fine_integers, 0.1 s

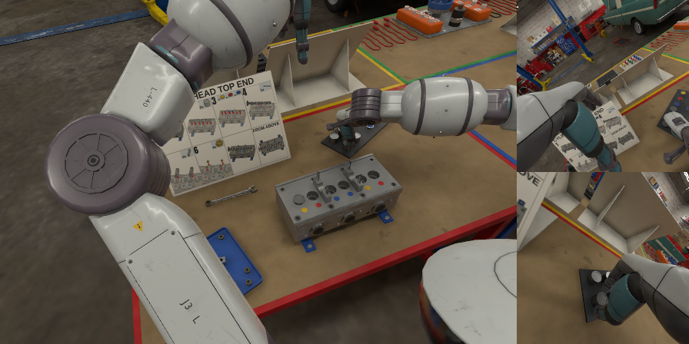R 819 -232 41, -4 -15 -99, 97 -24 -1, 14, tips 21 33 153, 23 82 155, 9 54 93. L 804 -16 438, 0 0 -100, -100 0 0, 119, tips 22 14 152, 30 -130 154, 6 -130 154. Base. Camera 169 248 752, 66 -16 -73, -32 -94 -9
81863,-23191,4060,24002,18761,-1896,1406,2140,3347,15335,2298,8161,15481,887,5425,9276,80396,-1632,43813,-22215,22212,-1,11900,2153,1356,15193,2991,-12963,15359,581,-13016,15446,0,0,0

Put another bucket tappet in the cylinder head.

81863,-23192,4807,24004,18767,-1903,0,2339,5321,14729,2659,6089,14827,888,5371,8926,80436,-1643,43783,-22216,22213,5,11900,2153,1356,15193,2991,-12963,15359,581,-13016,15447,3,-17,-1
